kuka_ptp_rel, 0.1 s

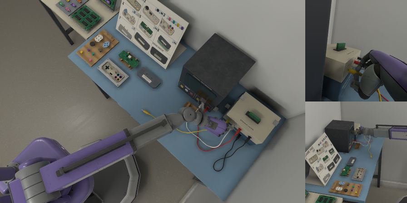R joints 23 79 151 110 42 -67, 732 -416 86, 51 -38 -77, -3 -91 42, 0, tips 17 38 104, 19 56 103, 7 32 70, -8 29 64, -17 31 57. Torso joints 607. Base. Camera 370 -277 1056, 22 21 -95, 64 -77 -2

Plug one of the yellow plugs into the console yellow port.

PTP_REL {A1 -0.02, A2 0.01, A3 2.7, A4 0.01, A5 0.02, A6 -0.01}
